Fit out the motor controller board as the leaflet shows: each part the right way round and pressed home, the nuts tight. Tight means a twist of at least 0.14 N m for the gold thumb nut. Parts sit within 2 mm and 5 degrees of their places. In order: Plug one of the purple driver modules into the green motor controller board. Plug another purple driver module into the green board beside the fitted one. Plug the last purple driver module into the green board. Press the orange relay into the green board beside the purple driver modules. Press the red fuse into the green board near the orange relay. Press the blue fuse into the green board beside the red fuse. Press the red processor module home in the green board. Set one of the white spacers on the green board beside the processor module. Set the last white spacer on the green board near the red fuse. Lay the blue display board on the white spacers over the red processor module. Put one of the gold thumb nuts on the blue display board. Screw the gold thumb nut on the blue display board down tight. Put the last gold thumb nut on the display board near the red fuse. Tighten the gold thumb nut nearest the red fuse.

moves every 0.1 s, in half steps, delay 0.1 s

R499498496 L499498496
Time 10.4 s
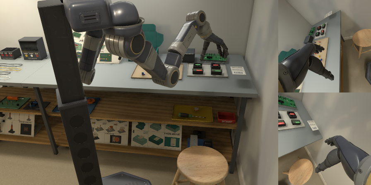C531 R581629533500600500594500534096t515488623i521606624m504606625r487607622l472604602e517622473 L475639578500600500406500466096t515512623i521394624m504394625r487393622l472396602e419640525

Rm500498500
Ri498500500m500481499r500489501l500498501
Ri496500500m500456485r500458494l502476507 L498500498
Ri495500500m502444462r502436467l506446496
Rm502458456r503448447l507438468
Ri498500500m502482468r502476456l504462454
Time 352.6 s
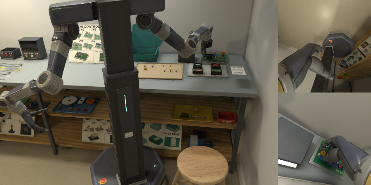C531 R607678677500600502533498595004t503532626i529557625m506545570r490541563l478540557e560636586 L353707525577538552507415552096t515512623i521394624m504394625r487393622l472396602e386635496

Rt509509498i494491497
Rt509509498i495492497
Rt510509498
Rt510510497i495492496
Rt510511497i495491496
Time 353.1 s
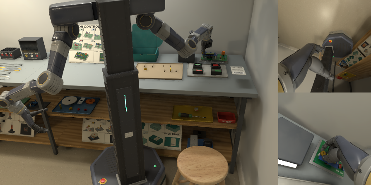C531 R607678677500600502532498595003t507533625i525558626m506545570r490541563l478540557e560636586 L353707525577538552507415552096t515512623i521394624m504394625r487393622l472396602e386635496

Rt511512496i495491496
Ri496489496
Rt509514496
hold
Rt503499499i498502500
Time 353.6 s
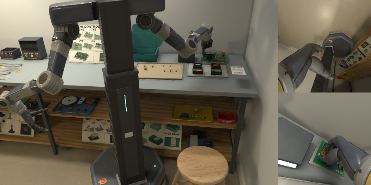C531 R607678677500600502532498595007t515531625i517561626m506545570r490541563l478540557e560636586 L353707525577538552507415552096t515512623i521394624m504394625r487393622l472396602e386635496

Rt502496499i498505500
Rt500496499
Rt495497500i503503500
Rt489501500i509499500
Rt486505500i513496500
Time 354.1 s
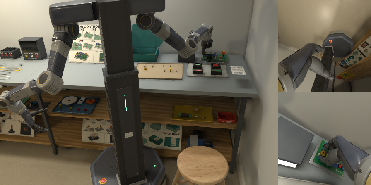C531 R607678677500600502533498595014t514527625i517566626m506545570r490541563l478540557e560635586 L353707525577538552507415552096t515512623i521394624m504394625r487393622l472396602e386635496

Rt488507500i512494500
Rt496509500i505492499
Rt504511499i497489497
Rt509515498i493487496
Rt510511498i494491497
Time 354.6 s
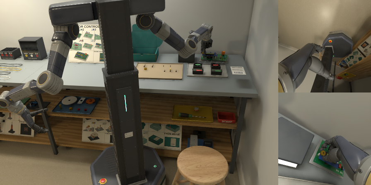C531 R607678677499600502533498595001t505534625i528556625m506545570r490541563l478540557e560636586 L353707525577538552507415552096t515512623i521394624m504394625r487393622l472396602e386635496

hold
Rt510509498i496492497
Rt510510497i496492496
Rt510510497i495491496
Rt510511496i494491496
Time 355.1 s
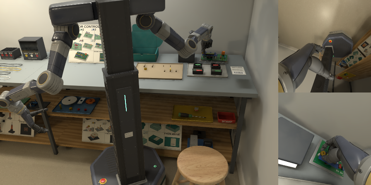C531 R607678677500600502532498595004t508533625i524558625m506545570r490541563l478540557e560636586 L353707525577538552507415552096t515512623i521394624m504394625r487393622l472396602e386635496

Rt510512496
Rt510513496i496489496
hold
Rt503500499i497501500
Rt502498499i499504500
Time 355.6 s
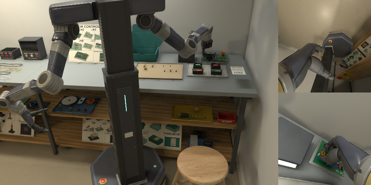C531 R607678677500600502532498595007t516531625i516561625m506545570r490541563l478540557e560636586 L353707525577538552507415552096t515512623i521394624m504394625r487393622l472396602e386635496

Rt501496500i499505500
Rt498497500i501504500
Rt492499500i507501500
Rt486503500i512497500
Rt486507500i513493500
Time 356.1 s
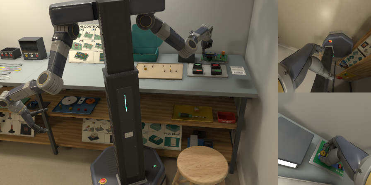C531 R607678677500600502533498595013t512527625i520566626m506545570r490541563l478540557e560636586 L353707525577538552507415552096t515512623i521394624m504394625r487393622l472396602e386635496

Rt492508500i507493500
Rt502510499i500491498
Rt507514498i494488497
Rt509515497i493488496
Rt509509499i495491498
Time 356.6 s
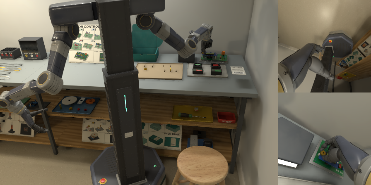C531 R607678677499600502533498595001t505535625i527557625m506545570r490541563l478540557e560636586 L353707525577538552507415552096t515512623i521394624m504394625r487393622l472396602e386635496

Rt509509498i496492497
Rt510509498i496492497
Rt510510497i495491496
Rt511511496i495491495
Ri495490496
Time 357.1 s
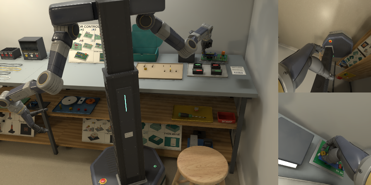C531 R607678677499600502532498595005t508532625i523559626m506545570r490541563l478540557e560635586 L353707525577538552507415552096t515512623i521394624m504394625r487393622l472396602e386635496

Rt510513496i496489496
Rt509514496
Ri499488496
Rt502510497i500491497
Rt501501499i499499499
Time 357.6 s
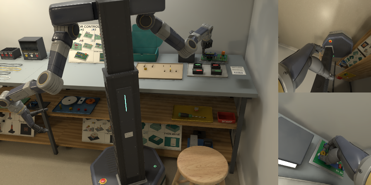C531 R607678677500600502533498595007t516531625i516562626m506545570r490541563l478540557e560636586 L353707525577538552507415552096t515512623i521394624m504394625r487393622l472396602e386635496

Rt501496500i499505500
hold
Rt500497500
hold
hold
hold
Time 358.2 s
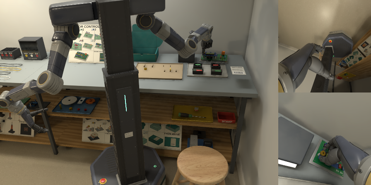C531 R607678677500600502533498595014t516526625i515566626m506545570r490541563l478540557e560636586 L353707525577538552507415552096t515512623i521394624m504394625r487393622l472396602e386635496

Rm500500502r500500501
Rt499500500m500499504r500500502l500499502
Rm500499504l501499503
Rr500500502
R500500498
hold
Rt500500499
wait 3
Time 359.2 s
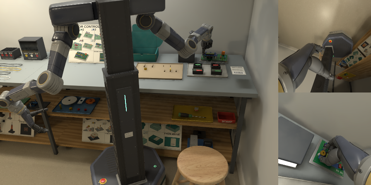C531 R607678677500600502533498595014t515526624i515567626m506544574r490541565l479539560e560636586 L353707525577538552507415552096t515512623i521394624m504394625r487393622l472396602e386635496

Rt500504500i501493499
hold
Ri501494500
Rt500503500i499500500
Rt500501500i500498499
Rt500505499i501493498m500500499r500500499l500500499
Rt500509497i502488496m500500497r500500497l500500497
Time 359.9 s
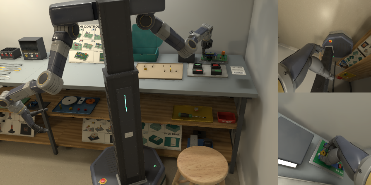C531 R607678677500600502533498595008t516530624i515563625m506544573r490541565l479539559e560636586 L353707525577538552507415552096t515512623i521394624m504394625r487393622l472396602e386635496

Rt500510497i502488496
Rt500510497i502488496m500500497r500500497
R498500498m500500497r500500497l501500498
Rm500500497l501501498
Rm500500497r499500497l501501498
Rm500500497r499500497l500500498
hold
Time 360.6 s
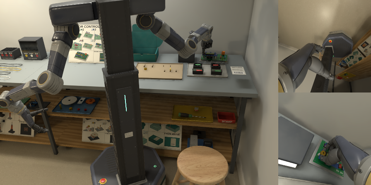C531 R607678677500600502533498595007t515531624i515562625m507544568r490541560l479540555e559636586 L353707525577538552507415552096t515512623i521394624m504394625r487393622l472396602e386635496

Rm500500497r500501497l500500498
hold
Rt501510498m500500497l500501498
hold
hold
Ri502488497m500501499r500502499l500501499
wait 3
Rt501512497i502488497
Rt500501499i500499499m500500502r500499501l500500501
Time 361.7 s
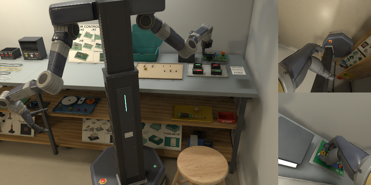C531 R607678677500600502533498595007t515532624i516562626m507545562r490543556l478542551e560636586 L353707525577538552507415552096t515512623i521394624m504394625r487393622l472396602e386635496

Rt500495500i500505500r500499502l500499502
Rt497495500i503504500m500500503r500499503
Rt491498500i508501500m500500503l501499502
Rt487503500i512496500r500500502l501500502
Rt488507500i512494500
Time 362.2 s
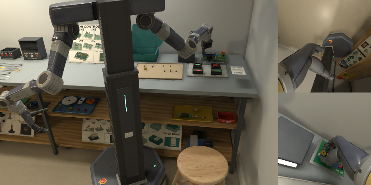C531 R607679677499600502533499595013t512527624i519566626m507545565r490542558l478541553e559636586 L353707525577538552507415552096t515512623i521394624m504394625r487393622l472396602e386635496

Rt494508500i506493500m500499501r500500502
Rt503510499i499491498m500499501l500500501
Rt508514498i494488497m500500501
Rt509515497i493488496m500500501
Rt509509499i495492498
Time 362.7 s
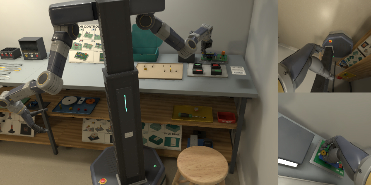C531 R607678677499600502533498595000t505535625i528557625m507544567r490542561l478541555e559636586 L353707525577538552507415552096t515512623i521394624m504394625r487393622l472396602e386635496

Ri495492497m500500501l500500501
Rt510509498r500500501
Rt510510497i495491496
R502500500t511510496i495491496
Rt511511496i495490496
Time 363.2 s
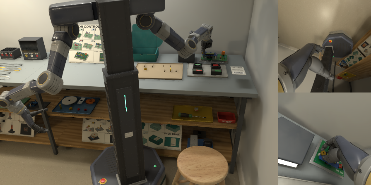C531 R607678677499600502532498595003t507534625i524559626m507544569r490542561l478541556e559636586 L353707525577538552507415552096t515512623i521394624m504394625r487393622l472396602e386635496

Ri495489496
Rt508513496
hold
Rt502498499i498503500
Rt501496499i499505500
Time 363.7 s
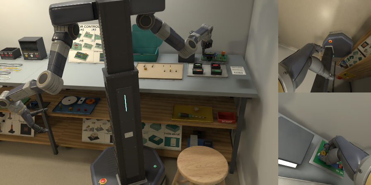C531 R607678677500600502532498595007t516531625i516562626m507544569r490542562l478541556e560636586 L353707525577538552507415552096t515512623i521394624m504394625r487393622l472396602e386635496

Rt499496500i500505500
Rt493498500i505502500
Rt487502500i511498500
Rt486506500i514494500
Rt490508500i510493500
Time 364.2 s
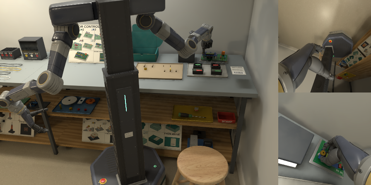C531 R607678677500600502533498595013t510528624i520566626m507544569r490542562l478541556e560636586 L353707525577538552507415552096t515512623i521394624m504394625r487393622l472396602e386635496

Rt499509500i502492499
Rt506513498i496489497
Rt509515497i493487496
Rt509510498i494491497
hold
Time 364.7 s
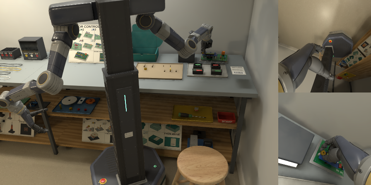C531 R607678677499600502533498595000t505536625i528557625m507544569r490542562l478541556e559636586 L353707525577538552507415552096t515512623i521394624m504394625r487393622l472396602e386635496

Rt509509498
Rt510510497i496492496
Rt511510496i495491496
Rt511511496i494491496
Rt510512496i494489496
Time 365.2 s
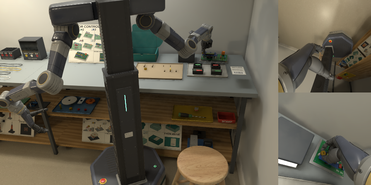C531 R607678677499600502532498595004t508533625i523560626m507544569r490542562l478541556e560636586 L353707525577538552507415552096t515512623i521394624m504394625r487393622l472396602e386635496

Rt509513496
hold
Rt503499499i499501500
Rt501496499i499504500
Ri499505500
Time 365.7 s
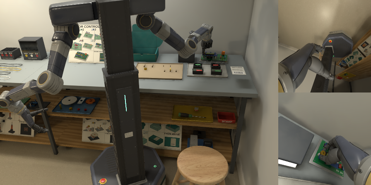C531 R607678677500600502532498595008t516531625i515562626m507544569r490542562l478541556e560636586 L353707525577538552507415552096t515512623i521394624m504394625r487393622l472396602e386635496

Rt496497500i503503500
Rt490500500i509500500
Rt485505500i513496500
Rt487507500i512494500
Rt494509500i505492499
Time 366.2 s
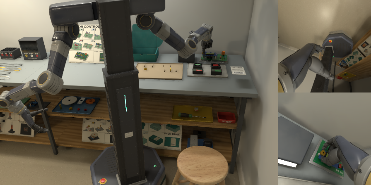C531 R607678677500600502533498595012t507528624i524565626m507544569r490542562l478541556e560636586 L353707525577538552507415552096t515512623i521394624m504394625r487393622l472396602e386635496

Rt503511499i498490498
Rt509515498i494487497
Rt511511498
Ri495492497
Rt509509498
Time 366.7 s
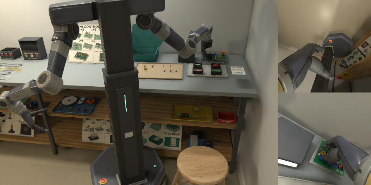C531 R607678677500600502533498595000t506535625i527557626m507544569r490542562l478541556e560636586 L353707525577538552507415552096t515512623i521394624m504394625r487393622l472396602e386635496

Rt509509497i494492496
Rt510510497
Rt510511496i494491496
Rt510512496i495490496
Rt510513496i496489496
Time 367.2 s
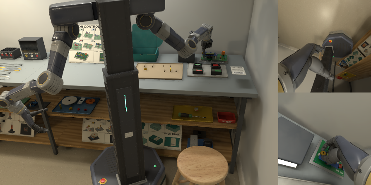C531 R607678677500600502532498595005t509533625i522560626m507544569r490542562l478541556e560636586 L353707525577538552507415552096t515512623i521394624m504394625r487393622l472396602e386635496

Ri498488496
Rt503500500i497501500
Rt502497499i498503500
Rt501496499i498505500
Rt498497499i501503499
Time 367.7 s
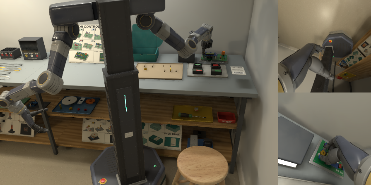C531 R607678677500600502533498595009t516530625i515564626m507544569r490542562l478541556e560636586 L353707525577538552507415552096t515512623i521394624m504394625r487393622l472396602e386635496

Rt492499500i507501500
Rt487503500i512497500
Rt486506500i513494500
Rt492508500i508493500
Rt501510500i501491499
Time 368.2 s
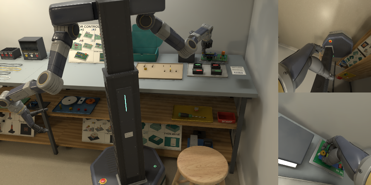C531 R607678677500600502533498595009t504530624i526564626m507544569r490542562l478541556e560636586 L353707525577538552507415552096t515512623i521394624m504394625r487393622l472396602e386635496

Rt507513498i495488497
Rt509515497i493487496
Rt509509498i495491497
Ri495492497
Rt509509498
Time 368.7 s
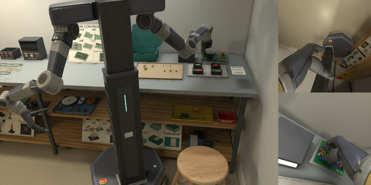C531 R607678677499600502533498595001t505535625i526557626m507544569r490542562l478541556e559636586 L353707525577538552507415552096t515512623i521394624m504394625r487393622l472396602e386635496

Rt510510497i495492496
Rt510510496i494491496
Rt510511496
Rt510512496i495489496
Rt509513496
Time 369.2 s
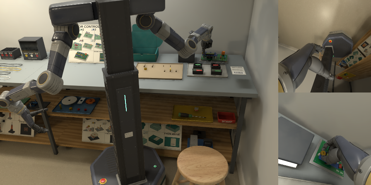C531 R607678677499600502532498595006t511532625i520561626m507544569r490542562l478541556e560636586 L353707525577538552507415552096t515512623i521394624m504394625r487393622l472396602e386635496

hold
Rt502499499i498502500
Rt501496500i498505500
Rt500496500i499505500
Rt495497500i504503500
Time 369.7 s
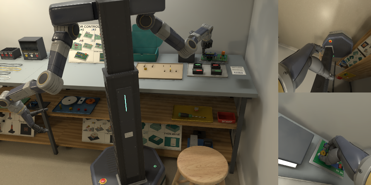C531 R607678677500600502533498595010t516530624i515564626m507544569r490542562l478541556e560636586 L353707525577538552507415552096t515512623i521394624m504394625r487393622l472396602e386635496

Rt489501500i511499500
Rt485505500i513495500
Rt489508500i511493500
Rt496509499i503492499
Rt505512499i497489498
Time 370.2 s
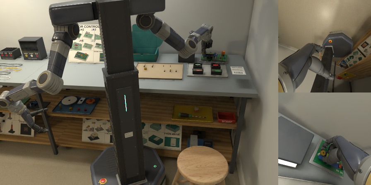C531 R607678677499600502533498595008t503531625i528563626m507544569r490542562l478541556e560636586 L353707525577538552507415552096t515512623i521394624m504394625r487393622l472396602e386635496

Rt509515497i494487496
Rt510511498i494491497
hold
Rt509509498
Rt509510497i495491496
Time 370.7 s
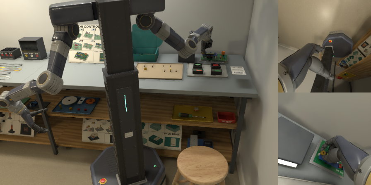C531 R607678677499600502533498595002t506535625i526558626m507544569r490542562l478541556e559636586 L353707525577538552507415552096t515512623i521394624m504394625r487393622l472396602e386635496

Rt510510497i495491496
Rt510511496i494491496
Rt510512496
Rt509513495i496489496
Rt508514495
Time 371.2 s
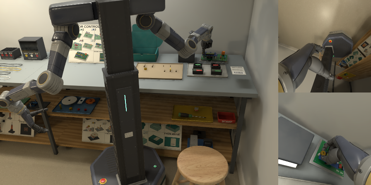C531 R607678677499600502532498595006t512532625i519561626m507544569r490542562l478541556e560636586 L353707525577538552507415552096t515512623i521394624m504394625r487393622l472396602e386635496

Rt503500500i498501500
Rt501497500i499504500
Rt500496500i499505500
Rt497497500i502503500
Rt491499500i508500500
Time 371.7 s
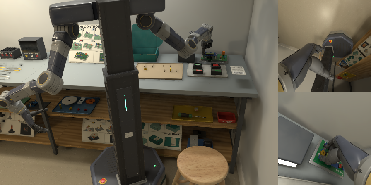C531 R607678677500600502533498595011t516529625i515565626m507544569r490542562l478541556e560636586 L353707525577538552507415552096t515512623i521394624m504394625r487393622l472396602e386635496

Rt486504500i513496500
Rt487507500i513494500
Rt493508499i506493499
Rt502510499i499490498
Rt507514498i494488497
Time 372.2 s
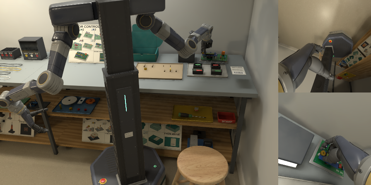C531 R607678677499600502533498595007t502531625i530561626m507544569r490542562l478541556e560636586 L353707525577538552507415552096t515512623i521394624m504394625r487393622l472396602e386635496

Rt509515498i494488497
Rt509509498i495492497
hold
Rt510509497i495492496
Rt510510497i495491497
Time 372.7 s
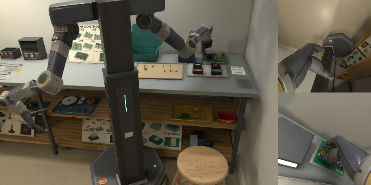C531 R607678677500600502533498595002t506535625i526558626m507544569r490542562l478541556e560636586 L353707525577538552507415552096t515512623i521394624m504394625r487393622l472396602e386635496

Rt510511496i494491496
Rt510512496i494490496
Rt510512496
hold
Rt507514495i500488496
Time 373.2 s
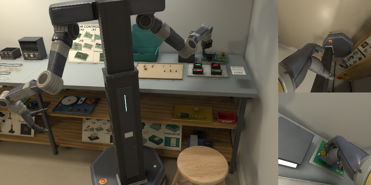C531 R607678677500600502532498595007t513532625i517562626m507544569r490542562l478541556e560636586 L353707525577538552507415552096t515512623i521394624m504394625r487393622l472396602e386635496

Rt502498499i498503500
Rt501496499i498505500
Rt499496500i500505500
Rt493498500i505502500
Rt487502500i511498500
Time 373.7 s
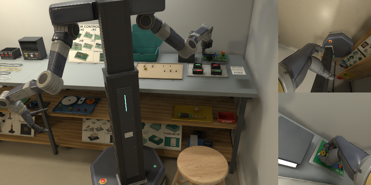C531 R607678677500600502533498595012t516528624i515566626m507544569r490542562l478541556e560636586 L353707525577538552507415552096t515512623i521394624m504394625r487393622l472396602e386635496

Rt486506500i514494500
Rt490508500i510493500
Rt499509500i502491499
Rt506512498i496489497
Rt509515497i493487496
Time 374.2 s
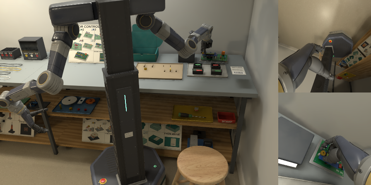C531 R607678677499600502533498595005t502532625i530559626m507544569r490542562l478541556e560636586 L353707525577538552507415552096t515512623i521394624m504394625r487393622l472396602e386635496

Rt509510498i494491497
hold
Rt509509498i495492497
Rt510510497
Rt511510496i495491496
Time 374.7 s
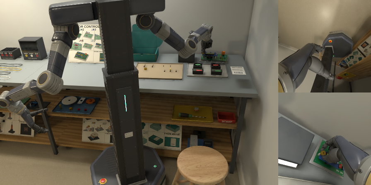C531 R607678677499600502532498595002t506534625i525558626m507544569r490542562l478541556e559636586 L353707525577538552507415552096t515512623i521394624m504394625r487393622l472396602e386635496

Rt511511496i495490496
Rt510512496i495490496
Rt509513496i496488496
Ri498488496
Rt503499500i498501500
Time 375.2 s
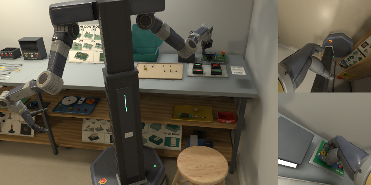C531 R607678677500600502532498595007t514532625i517562626m507544569r490542562l478541556e560636586 L353707525577538552507415552096t515512623i521394624m504394625r487393622l472396602e386635496

Rt501496500i499504500
Ri499505500
Rt496497499i503503499
Rt490500500i509500500
Rt486504500i514496500
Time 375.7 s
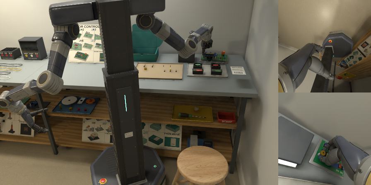C531 R607678677500600502533498595013t516528625i515566626m507544569r490542562l478541556e560636586 L353707525577538552507415552096t515512623i521394624m504394625r487393622l472396602e386635496

Rt487507500i512494500
Rt494509499i505492499
Rt503511499i497490498
Rt509515498i494487497
Rt511512499i495490498
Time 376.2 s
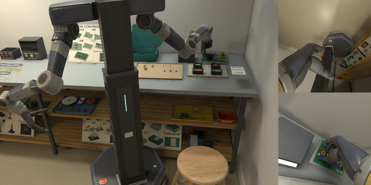C531 R607678677499600502533499595004t503532625i528558625m507544569r490542562l478541556e560636586 L353707525577538552507415552096t515512623i521394624m504394625r487393622l472396602e386635496

Ri496492497
Rt508509498i495492497
Rt509509497
Ri495491496
Rt510510496i495491496
